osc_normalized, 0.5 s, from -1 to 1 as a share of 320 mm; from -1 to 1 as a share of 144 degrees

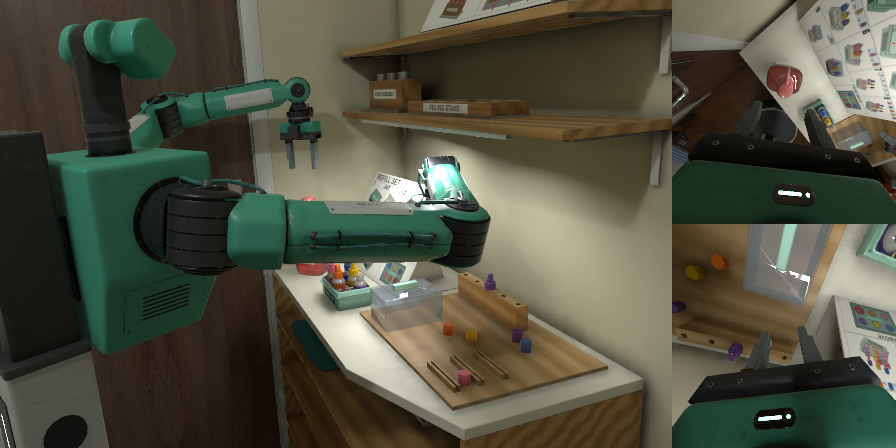R 707 -213 930, -1 0 -100, -1 100 0, 41. L 699 252 1129, 1 -1 -100, 33 -94 1, 64. Base. Camera -316 -936 1347, 67 70 -25, 71 -70 -6

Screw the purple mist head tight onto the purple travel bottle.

[0.100, -0.287, 0.005, 0.000, 0.000, 0.237, 0.26, 0.000, -0.001, 0.000, 0.000, 0.000, 0.000, -0.16, 0.000, 0.000, 0.000]
